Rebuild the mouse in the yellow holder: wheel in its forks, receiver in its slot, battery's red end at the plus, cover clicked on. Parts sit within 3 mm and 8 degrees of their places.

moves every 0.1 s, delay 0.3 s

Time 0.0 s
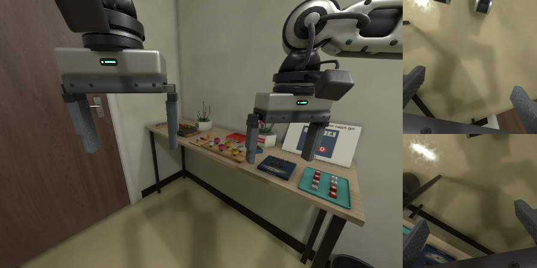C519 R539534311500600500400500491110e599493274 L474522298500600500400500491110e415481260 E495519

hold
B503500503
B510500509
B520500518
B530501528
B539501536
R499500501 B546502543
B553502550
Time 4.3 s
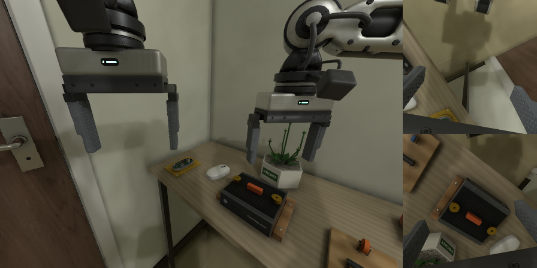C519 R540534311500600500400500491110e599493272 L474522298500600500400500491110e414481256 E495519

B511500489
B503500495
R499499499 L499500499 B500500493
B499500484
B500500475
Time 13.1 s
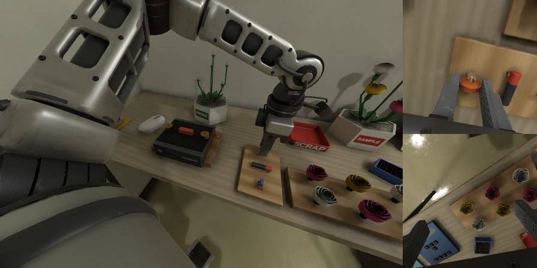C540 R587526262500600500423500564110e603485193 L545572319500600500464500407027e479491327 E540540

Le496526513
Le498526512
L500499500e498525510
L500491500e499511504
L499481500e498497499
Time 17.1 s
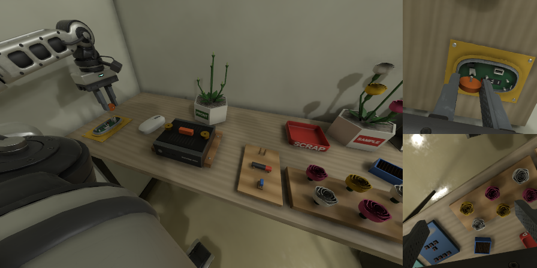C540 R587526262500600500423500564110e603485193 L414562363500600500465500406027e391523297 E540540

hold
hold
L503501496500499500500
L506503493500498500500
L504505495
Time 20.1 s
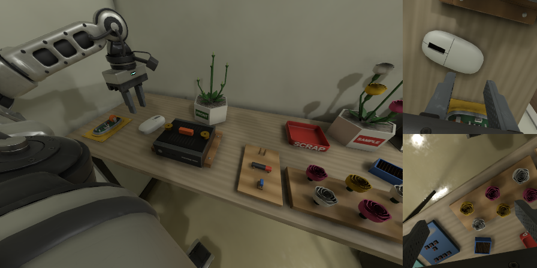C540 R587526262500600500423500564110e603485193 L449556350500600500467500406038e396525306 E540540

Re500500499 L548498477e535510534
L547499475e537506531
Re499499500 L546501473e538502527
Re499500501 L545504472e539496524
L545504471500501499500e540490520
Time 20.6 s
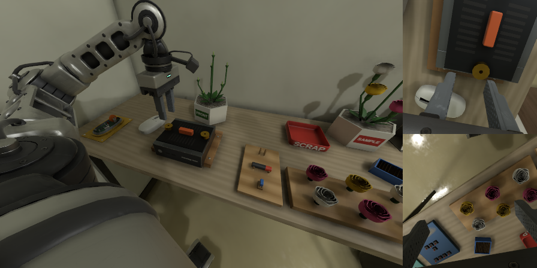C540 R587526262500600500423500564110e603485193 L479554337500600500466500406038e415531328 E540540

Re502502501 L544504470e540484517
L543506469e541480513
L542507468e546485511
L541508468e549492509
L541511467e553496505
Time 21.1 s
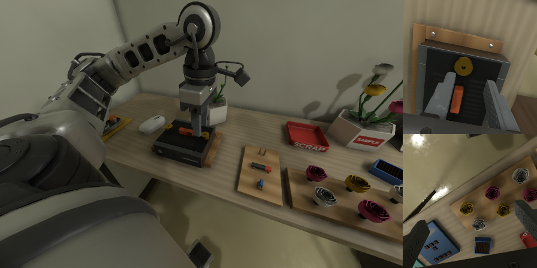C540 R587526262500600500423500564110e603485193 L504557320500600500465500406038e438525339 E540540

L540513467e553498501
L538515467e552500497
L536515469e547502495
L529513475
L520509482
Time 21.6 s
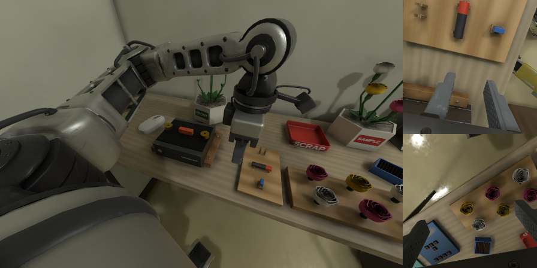C540 R587526262500600500423500564110e603485193 L526563302500600501465500406038e468522341 E540540

L510505491
hold
hold
L500499501500501500500
hold
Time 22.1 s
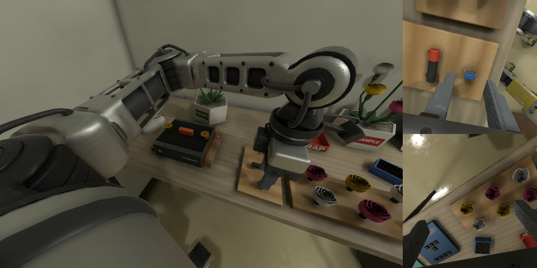C540 R587526262500600500423500564110e603485193 L536567294500600500465500406038e480523339 E540540

L500500500
L500501500
L500506500
L500511500
L500513500
L500512500
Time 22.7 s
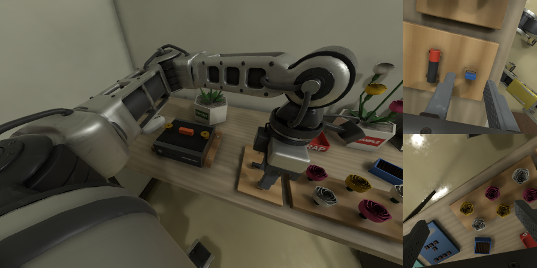C540 R587526262500600500423500564110e603485193 L536568294500600500464500407038e480524339 E540540

L500507500
hold
hold
L500500500500500500463
hold
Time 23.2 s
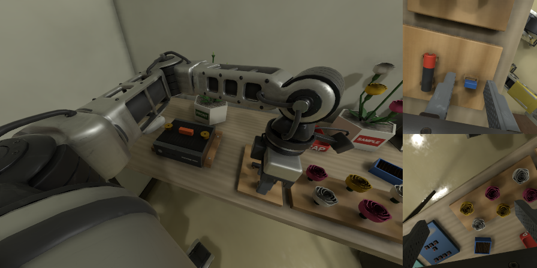C540 R587526262500600500423500564110e603485193 L536573294500600500464500407038e480526339 E540540

hold
hold
L500498500
L500489500
L499480501
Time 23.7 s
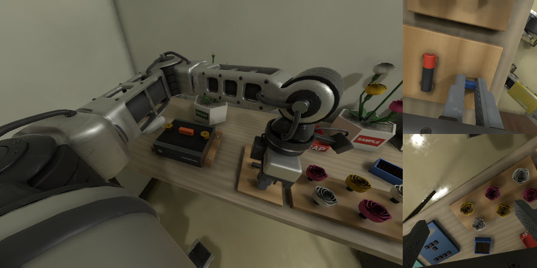C540 R587526262500600500423500564110e603485193 L536573294500600500464500407014e480526339 E540540

L493477507
L485479514
L475482523
L467485531e453494506
L463487535e446490502
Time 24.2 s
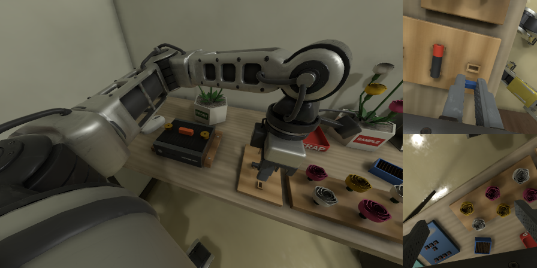C540 R587526262500600500423500564110e603485193 L533565296500600500464500407014e478523339 E540540

L462487535e444494499
L462488534e448501496
L461490534500499501500e451506493
L459493533e452507489
L457494531
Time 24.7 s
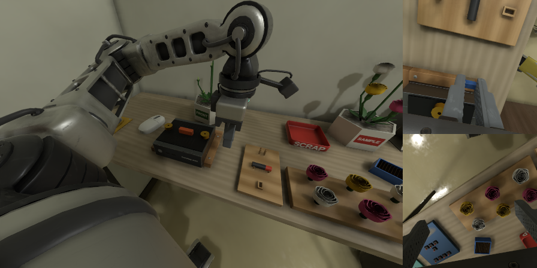C540 R587526262500600500423500564110e603485193 L514556313501600500464500407014e452519341 E540540

L456495529
L455497527
L455497526
L454498525
L452501522
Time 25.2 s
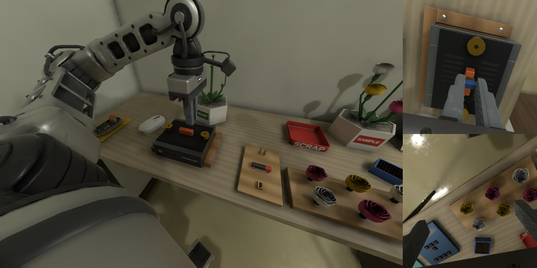C540 R587526262500600500423500564110e603485193 L491553330500600500465500406014e426523333 E540540

L450503518500499500500
L450504516
L450505516
L449507513
L449509510
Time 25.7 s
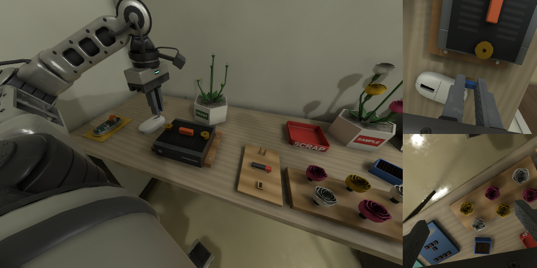C540 R587526262500600500423500564110e603485193 L464553342501600499466500406014e405529319 E540540

Re500501500 L449510508e480494464
L449512507e482483461
L450513506e486479463
L452514505501499500500e490477465
L458516503e495481475
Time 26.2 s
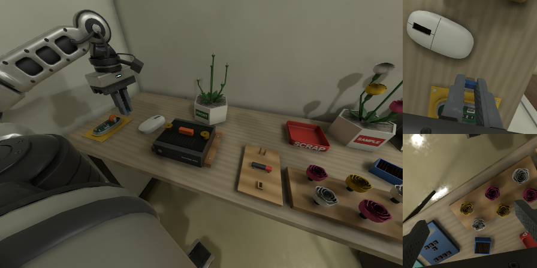C540 R587526262500600500423500564110e603485193 L435558348501600499466500406014e392530300 E540540

L467516502e497491483
L481518502500500501500
L493519501
L498512500
L500504499
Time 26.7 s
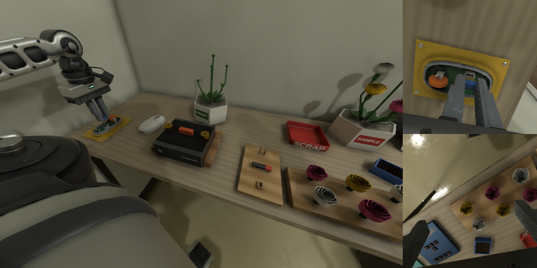C540 R587526262500600500423500564110e603485193 L413566350500600500467500406014e387520284 E540540

hold
hold
L501501501
L501502501
L501504500
L501506500
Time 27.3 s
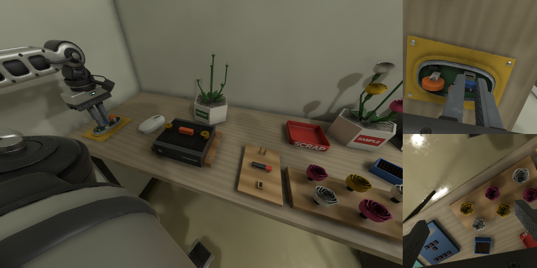C540 R587526262500600500423500564110e603485193 L412571350500600500467500406014e387520283 E540540

L500506500
L500507500
hold
hold
L499503500
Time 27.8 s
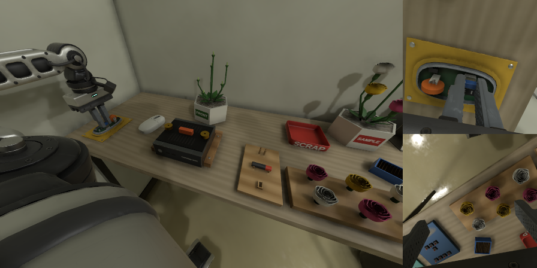C540 R587526262500600500423500564110e603485193 L412572351500600500467500406014e387520283 E540540

L499499500
L499499500
L500499500
L500499500
hold
L500500500
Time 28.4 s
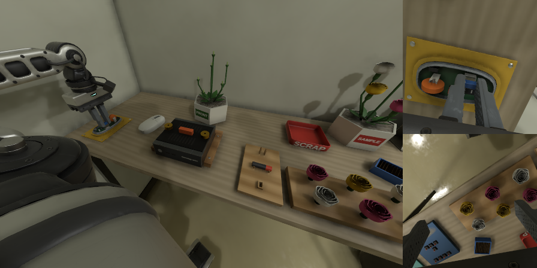C540 R587526262500600500423500564110e603485193 L412572350500600500467500406014e387520283 E540540

L500502500
L500504500
L500505500
L500505500
hold
L500501500
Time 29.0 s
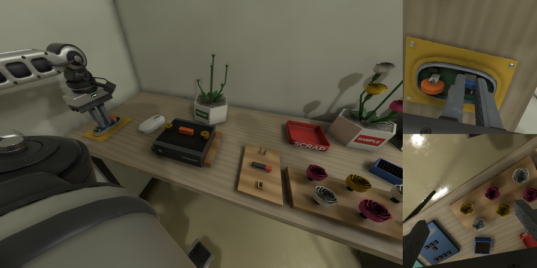C540 R587526262500600500423500564110e603485193 L412573350500600500467500406014e387520283 E540540

hold
hold
L500500500500500500516
hold
hold
hold
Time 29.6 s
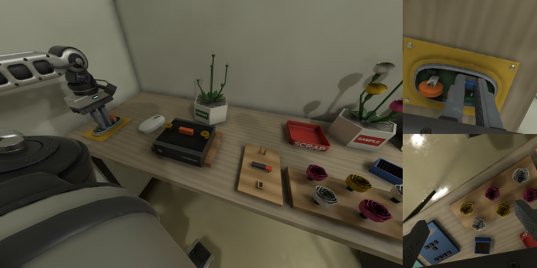C540 R587526262500600500423500564110e603485193 L412574350500600500467500406016e387520283 E540540

L500498500
L500487500
L503476500
L515475498e501501506
L529478496e502503511
L540482495e504503517
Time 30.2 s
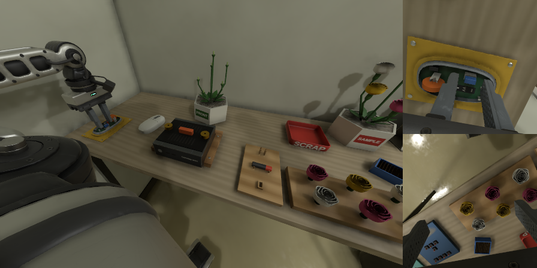C540 R587526262500600500423500564110e603485193 L412568350500600500467500406030e387519283 E540540

L547485494e507496521
L550488493e509495524
L551490492500501499500
L550492491
L550493490
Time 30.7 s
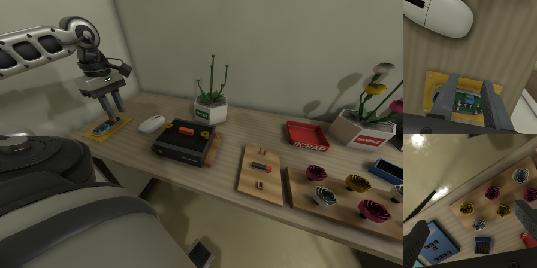C540 R587526262500600500423500564110e603485193 L432559348499600500467500406030e389520290 E540540

L550494489
L550496488
L547498487
Re500500501 L545498488e536515537
L545499487e538507534
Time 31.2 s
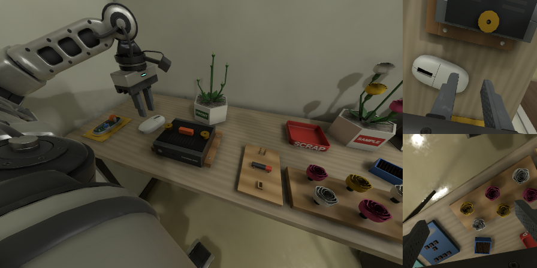C540 R587526262500600500423500564110e603485193 L460555342500600500466500406030e398524309 E540540

Re500499500 L547500484500501500500e540500530
Re500500499 L548503481e540494525
L548504480e541489521
L547505479e539485517
L547506479e540479513
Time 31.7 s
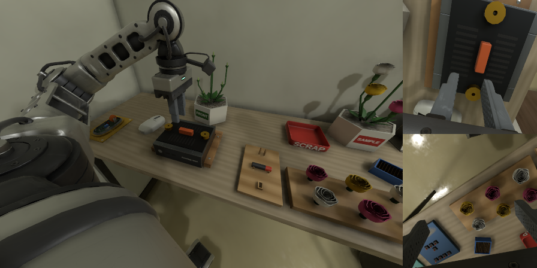C540 R587526262500600500423500564110e603485193 L486555335500600500465500406030e419531330 E540540

L546507478e543484511
L545509477e547492509
L544512476e547499507
L544514475500501499500e549500503
L543516475
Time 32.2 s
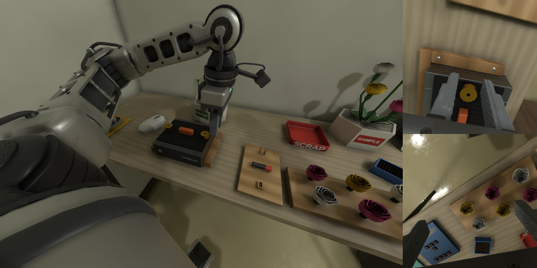C540 R587526262500600500423500564110e603485193 L512558323499600500465500406030e443523340 E540540

L540517476
L533515481
L524512486
L514507492
hold
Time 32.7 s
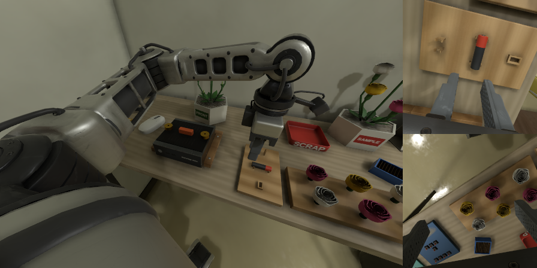C540 R587526262500600500423500564110e603485193 L537567309499600501465500407030e473523340 E540540

hold
hold
hold
L500505500
L500511499
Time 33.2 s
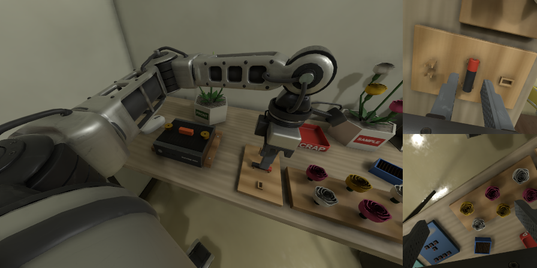C540 R587526262500600500423500564110e603485193 L540569307500600500465500407030e477524339 E540540

L500513499
L500511500
L500506500
hold
hold
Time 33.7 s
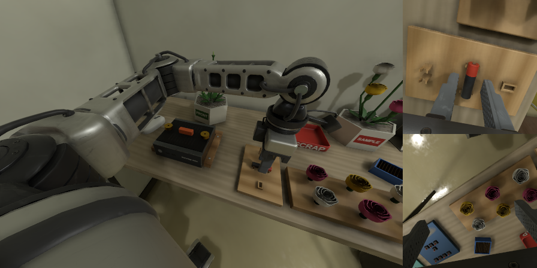C540 R587526262500600500423500564110e603485193 L540573306500600500464500407030e477526340 E540540

L500500500500500500470
hold
hold
hold
L500498500
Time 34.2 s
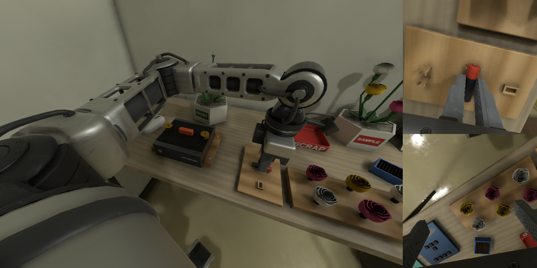C540 R587526262500600500423500564110e603485193 L540574306500600500464500407013e477527340 E540540

L500489500
L499479501
L492476505500497500500
L483478510499493500500
L470482516499489500500
L460484522500485501500
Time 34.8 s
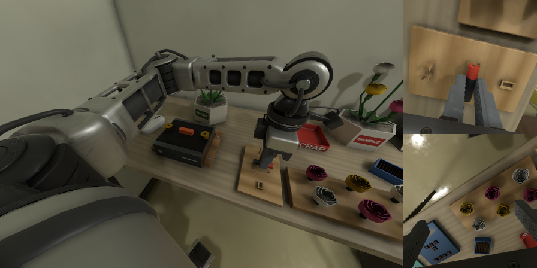C540 R587526262500600500423500564110e603485193 L540569306500600500464500407013e477525340 E540540

L455486525500483501500
L454487525500483501500e447496498
L453488525500483501500
L452490524500483501500
L451493523500483501500
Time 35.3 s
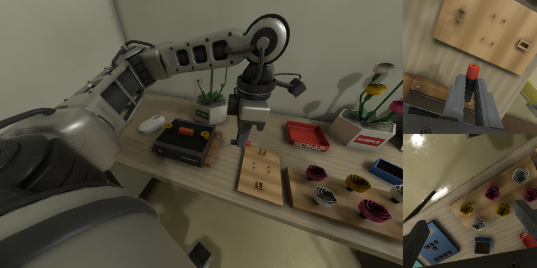C540 R587526262500600500423500564110e603485193 L520558318500600500490500400013e451521341 E540540

L451494522500483500500
L450495522500483500500
L449496521500483501500
L450498520501483501500
L450499519501483501500
